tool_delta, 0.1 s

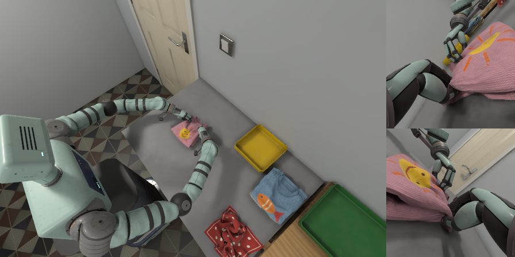R -57 961 491, -10 88 47, -23 -48 85, 2, tips 14 33 104, 19 47 105, 4 48 105. L -132 963 571, 46 88 -14, -82 48 31, 0, tips 12 -34 102, 16 -46 105, 4 -46 104. Base. Camera 983, -10 88 47, 99 11 0

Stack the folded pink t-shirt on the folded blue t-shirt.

R500503492498496498498t502526487i496481491m500491496 L499496492503496502500t504478489i501516492m500507497 B500500500
